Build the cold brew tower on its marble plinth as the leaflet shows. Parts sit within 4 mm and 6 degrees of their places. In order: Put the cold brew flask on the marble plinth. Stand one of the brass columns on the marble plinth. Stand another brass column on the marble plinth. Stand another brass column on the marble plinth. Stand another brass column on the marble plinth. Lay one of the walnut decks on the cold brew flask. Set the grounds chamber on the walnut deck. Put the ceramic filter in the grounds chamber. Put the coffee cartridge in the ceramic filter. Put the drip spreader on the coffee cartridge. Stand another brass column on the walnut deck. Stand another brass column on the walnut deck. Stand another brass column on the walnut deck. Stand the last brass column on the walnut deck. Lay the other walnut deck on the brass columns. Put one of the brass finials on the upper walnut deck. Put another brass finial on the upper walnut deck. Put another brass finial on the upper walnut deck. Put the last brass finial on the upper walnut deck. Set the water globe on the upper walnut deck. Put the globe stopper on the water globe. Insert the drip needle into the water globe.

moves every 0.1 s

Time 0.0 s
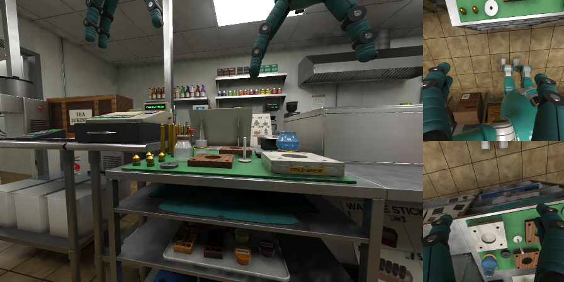C504 R532473309500600500406500533126t500425646i512574647m488574647e592449278 L456454321500600500595500468126t500575645i512426647m488426647e394431301 E519504

hold
R500498500 L500498500
R500491499e499492498 L500492499e500492498
R499484499501500500500e499484497 L500484498501500500500e499484497
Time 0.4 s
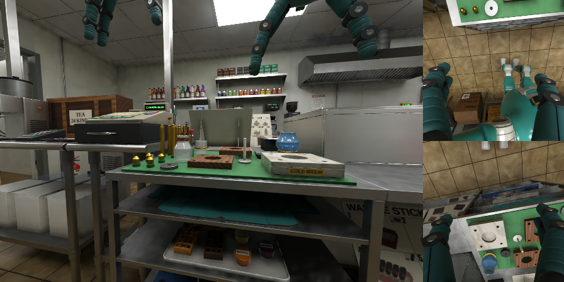C504 R532472309500600501406500533126t500425646i512574647m488574647e591449277 L456453321500600500595500468126t500575645i512426647m488426647e394431300 E519504

R499477499e498477496 L499477498e499478497
R500473499e497474495 L499473499e501476497
R500472499e496475495 L500472500e502477497
R500476500501500499500e496477495 L500476499501500500500e501478497
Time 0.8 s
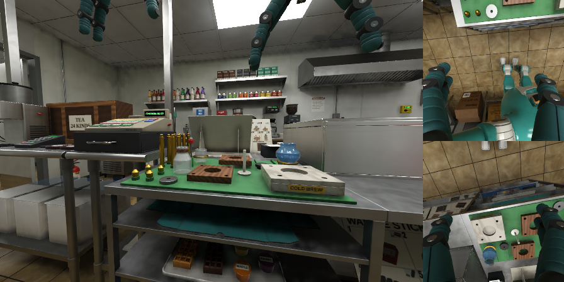C504 R531471307500600502406499533126t500425646i512574647m488574647e590449274 L455452319500600501595500468126t500575645i512426647m488426647e394432297 E519504

R500478500e497478494 L500478499e500479497
R500477499e497478494 L500478499e500478496
R500478499e497478493 L500479499500500499500e500479496
R500482499e497481493 L500481499e499482497
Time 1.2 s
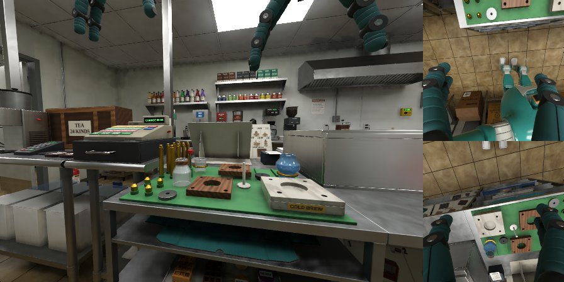C504 R531472305501600502406500533126t500425646i512574647m488574647e588450270 L455453317501600502595500468126t500575645i512426647m488426647e394433295 E519504

R499481500e496480491 L500480500501500500500e500480496
R499479500e494479490 L500480500e501478494
R500481500e494481489 L500481500500500500500e502480494
R501486501e493485489 L500485501499500500500e503483495
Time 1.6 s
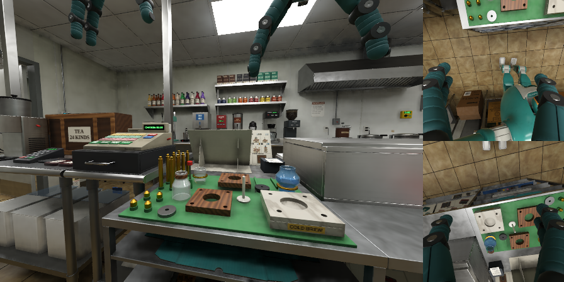C504 R530475304501600502406500533126t500425646i512574647m488574647e584453265 L454456316501600502595500468126t500575645i512426647m488426647e394436291 E519504

R501493502499500501500e493487487 L501492503e503484493
R501501503498500501500e495494491 L502500505498500501500e503490496
R501505503 L502504504
hold
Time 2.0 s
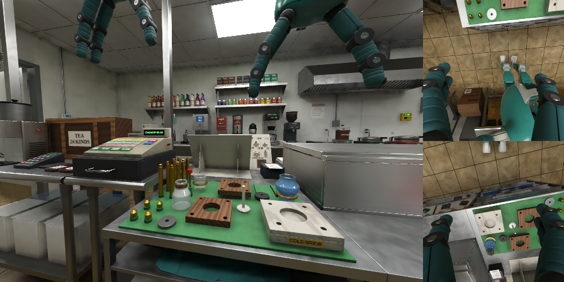C504 R531483305500600499406500533126t500425646i512574647m488574647e582457261 L455464317499600499595500468126t500575645i512426647m488426647e395439290 E519504

hold
L499496498
hold
R504499497e505496496
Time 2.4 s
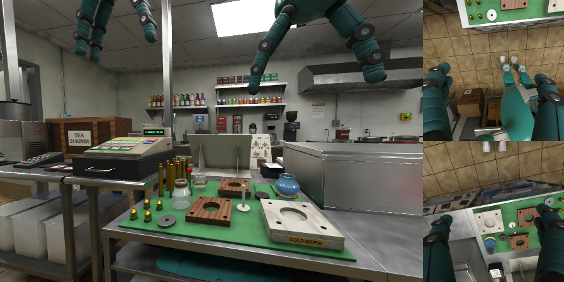C504 R531482305500600500405500533126t500425646i512574647m488574647e582456261 L455463317500600500595500468126t500575645i512426647m488426647e395439290 E519504

R510499494e512492490
R521499488e523486481
R532499480e533481470
R541499475e538479462
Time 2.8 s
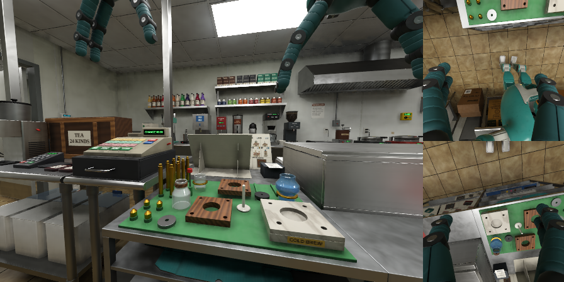C504 R542482299500600501405500533126t500425646i512574647m488574647e592451253 L455463317500600500595500468126t500575645i512426647m488426647e395439289 E519504

R544498473e537478455
R546500472e535488456
R546498472e532498458
R546500473e529504460
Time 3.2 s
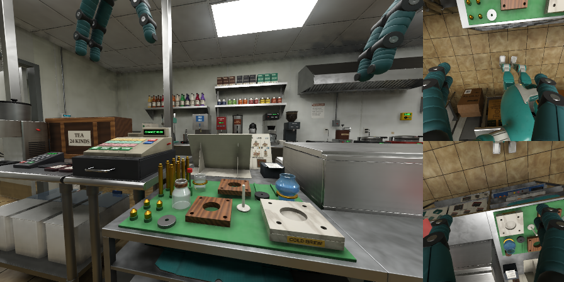C504 R562482287500600501405500533126t500425646i512574647m488574647e608446234 L455463317500600500595500468126t500575645i512426647m488426647e395439289 E519504

R545499473
R545500473
R546499473
R544499473
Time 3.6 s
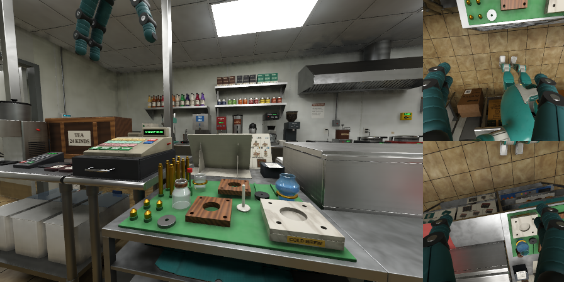C504 R582482275500600501405499533126t500425646i512574647m488574647e618448216 L455463317500600500595500468126t500575645i512426647m488426647e395439289 E519504

R541500475
R531500481499500500500
R520499488
R510499495
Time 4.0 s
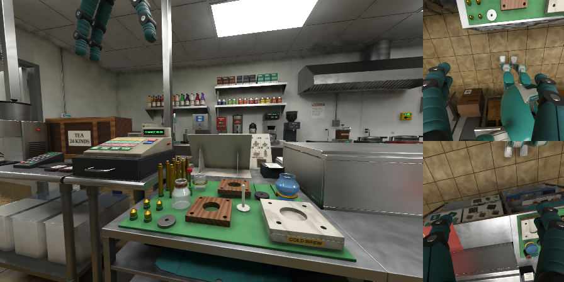C504 R594482267499600500405499533126t500425646i512574647m488574647e621450203 L455463317500600500595500468126t500575645i512426647m488426647e395439289 E519504

hold
R500500500
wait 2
Lt500503499i500497499m500497499
Lt500511494i500489495m500489495
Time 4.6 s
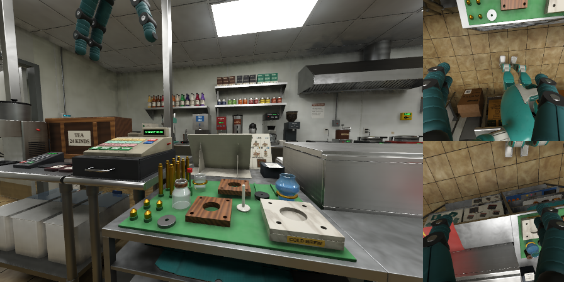C504 R594482267500600500405500533126t500425646i512574647m488574647e622450203 L455463317500600500595500468126t500577645i512424646m488424646e395439289 E519504

Lt500520487i500479488m500479488
Lt500524482i500476484m500476484
Lt500517485i500482486m500482486
Lt500509491
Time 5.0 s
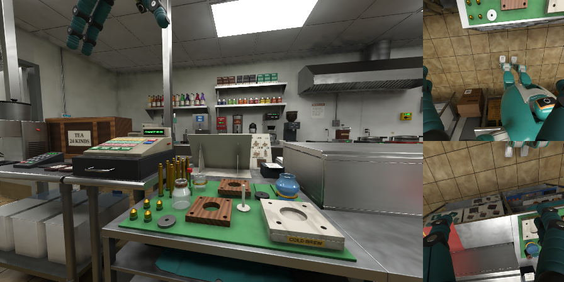C504 R594482267500600500405500533126t500425646i512574647m488574647e622450203 L455463317500600500595500468126t500600628i512401631m488401631e395439289 E519504

hold
hold
hold
Li500497498m500497498 B504501497
B515503490
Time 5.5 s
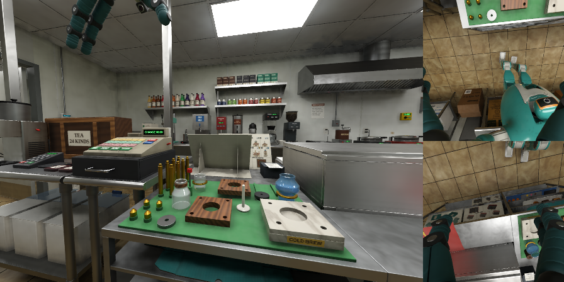C504 R594482267500600500405500533126t500425646i512574647m488574647e622450203 L455462317500600500595500468126t500602626i512400630m488400630e395439290 E519504

B528504482
B541506474
B551508468
B557509464
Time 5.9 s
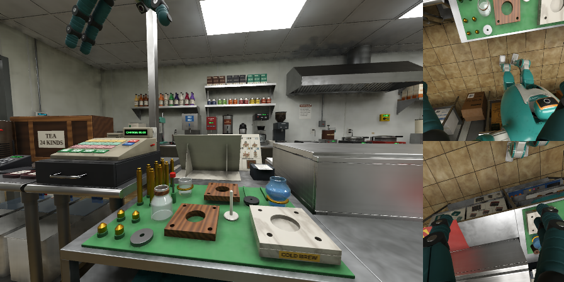C504 R594482267500600500405500533126t500425646i512574647m488574647e622450203 L455463317500600500595500468126t500602626i512397628m488397628e395439290 E519504

B560509461
B560508461
B558508463
B552508467
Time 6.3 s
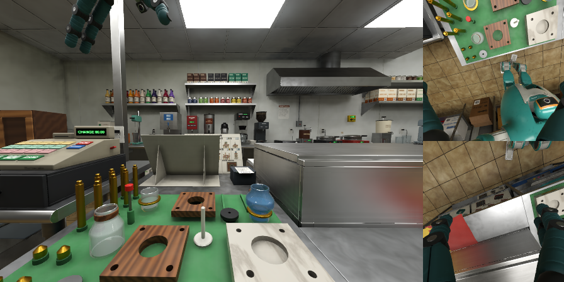C504 R594482267500600500405500533126t500425646i512574647m488574647e622450202 L455463317500600500595500468126t500602626i512397628m488397628e395438289 E519504

B544507472
B533505478
B520503486
hold
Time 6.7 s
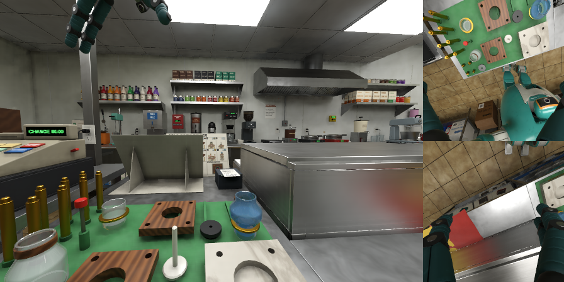C504 R594482267500600500405500533126t500425646i512574647m488574647e621450202 L455463317500600499595500468126t500602626i512397628m488397628e395438288 E519504

hold
hold
hold
hold
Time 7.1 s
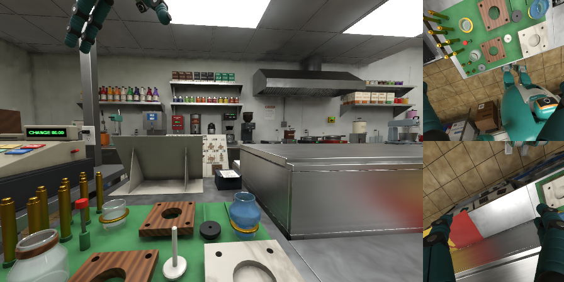C504 R594482267500600500406500533126t500425646i512574647m488574647e622450203 L455462317500600500595500468126t500602626i512397628m488397628e395439290 E519504

hold
hold
hold
hold
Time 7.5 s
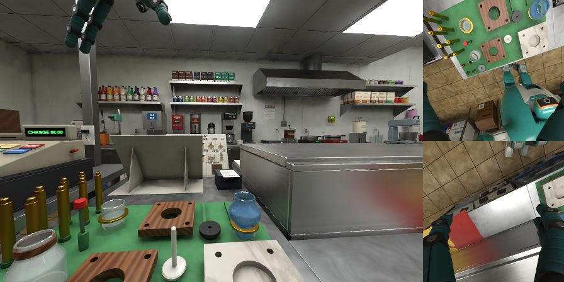C504 R594482267500600500405500533126t500425646i512574647m488574647e622450203 L455462317500600500595500468126t500602626i512397628m488397628e395439289 E519504

hold
L499500500t500495505i500506504m500506504
L498501499500499500500t500488511i500514509m500514509e498497497
L497504499t500488510e495496494
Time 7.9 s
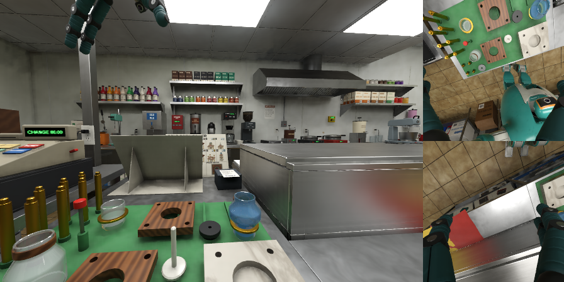C504 R594482267500600500405500533126t500425646i512574647m488574647e622450203 L454463317500600500595500469126t500598630i512403632m488403632e394438289 E519504

L496508499500499500500t500486511i500512508m500512508e493500495
L494512498500498500500t500485510i500510507m500510507e490502494
L492518499500497500500t500486508i500513508m500513508e489507496
L491519498500497499500t500486505i500513507m500513507e486508494
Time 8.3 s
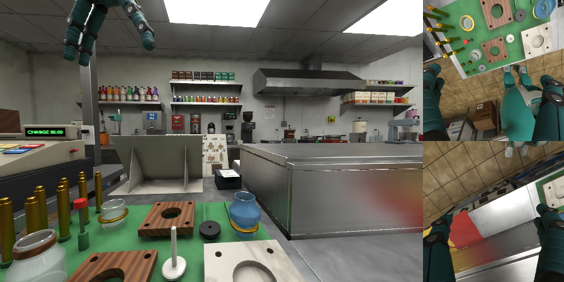C504 R594482267500600500405500533126t500425646i512574647m488574647e622450203 L452468316499600500596501471126t500580643i512417642m488417642e390439286 E519504

L490523498500496500500t500490503i500513505m500513505
L490523497500496500500t500495501i500511502m500511502
L490524498500496500500i500511501m500511501
L490524498500497500500t500499500i500513500m500513500
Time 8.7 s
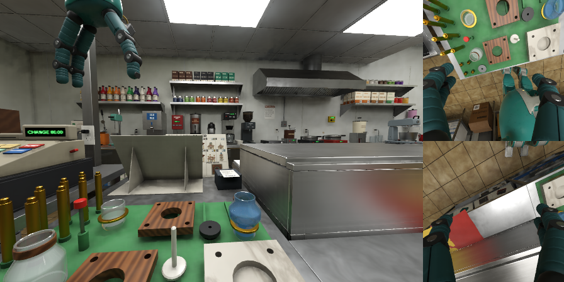C504 R594482267500600500405500533126t500425646i512574647m488574647e622450203 L447478315500600500597500477121t500571645i512433646m488433646e384443284 E519504

L490524498500496500500t500496500i500512500m500512500
L490524498500496500500t500489500i500512500m500512500
L490524497500497500500t500489500i500512500m500512500
L489524497500496500500t500490500i500512500m500512500
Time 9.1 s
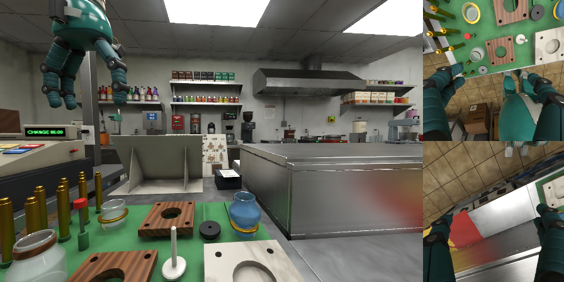C504 R594482267500600500405500533126t500425646i512574647m488574647e622450203 L443489314499600500598501482097t500561646i512448647m488448647e379447280 E519504

L489524498500496499500t500492500i500511500m500511500
L490524498500496499500t500492500i500505500m500505500
L490524498500497500500t500491500i500504500m500504500
L490524497500497500500t500490500
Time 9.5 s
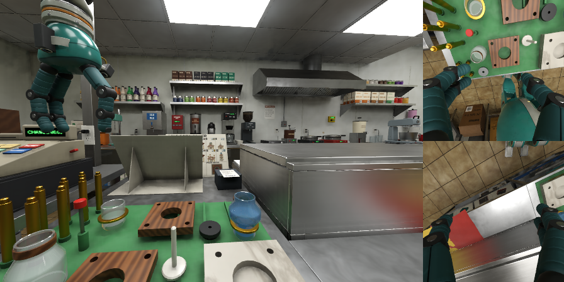C504 R594482267500600500405500533126t500425646i512574647m488574647e622450203 L438500313500600500599500488078t500552646i512457646m488457646e374450276 E519504

L490524498500496500500t500497500i500501500m500501500
L490524498500496500500t500495500i500507500m500507500
L490524498500496500500t500499500i500501500m500501500
L490524497500496500500t500496500
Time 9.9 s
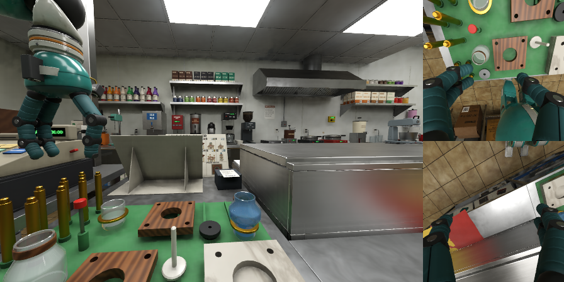C504 R594482267500600500405500533126t500425646i512574647m488574647e622450203 L434510312500600500600500494067t500545646i512461647m488461647e370453273 E519504

L490524497500497500500i500501500m500501500
L490524498500497500500t500497500i500499500m500499500
L490523498500496500500i500499500m500499500
L490524498500496500500
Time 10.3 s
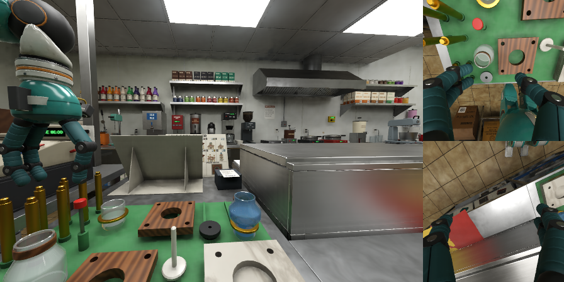C504 R594482267500600500405500533126t500425646i512574647m488574647e622450203 L429521311500600500600500499065t500543646i512460647m488460647e368454270 E519504

L490524498500497500500
L491524497500497500500
L491523498500497500500
L492521498500497500500
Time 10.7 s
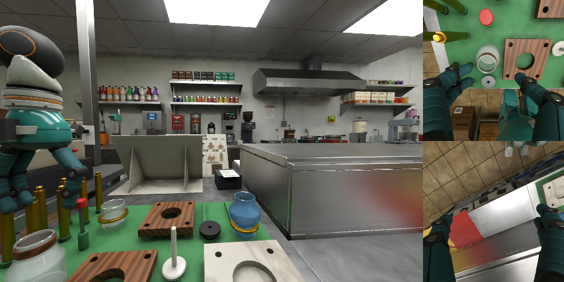C504 R594482267500600500405500533126t500425646i512574647m488574647e622450203 L425531310500600499600500504066t500542646i512460646m488460646e366456268 E519504

L494518498501497500500
L495515499501498500500
L496511500500499500500
L498508500
